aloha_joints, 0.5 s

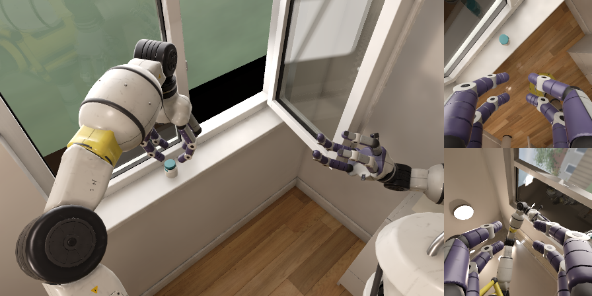R joints 114 73 -123 125 -118 -50 -4, 595 -234 357, 23 82 53, 69 24 -68, 78, tips 29 -52 235, 29 52 235, -29 52 235, -29 -52 235. L joints 136 19 -124 63 -45 98 -79, 772 250 316, -1 0 -100, -39 -92 0, 46, tips 29 37 233, 29 -34 233, -29 -34 233, -29 34 233. Torso joints 555. Camera 75 298 1038, 66 -21 -72, -31 -95 0
[2.380, 0.324, -2.165, 1.102, -0.784, 1.711, -1.375, 0.23, 0.029, 0.037, 0.233, 0.029, -0.034, 0.233, -0.029, -0.034, 0.233, -0.029, 0.034, 0.233, 1.992, 1.281, -2.144, 2.176, -2.059, -0.869, -0.077, 0.39, 0.029, -0.052, 0.235, 0.029, 0.052, 0.235, -0.029, 0.052, 0.235, -0.029, -0.052, 0.235, 0.555]

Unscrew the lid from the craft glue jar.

[2.278, 0.302, -2.179, 1.041, -0.828, 1.641, -1.491, 0.27, 0.029, 0.040, 0.234, 0.029, -0.040, 0.234, -0.029, -0.040, 0.234, -0.029, 0.040, 0.234, 1.857, 1.090, -2.052, 2.202, -1.767, -0.720, -0.698, 0.39, 0.029, -0.052, 0.235, 0.029, 0.052, 0.235, -0.029, 0.052, 0.234, -0.029, -0.052, 0.235, 0.557]
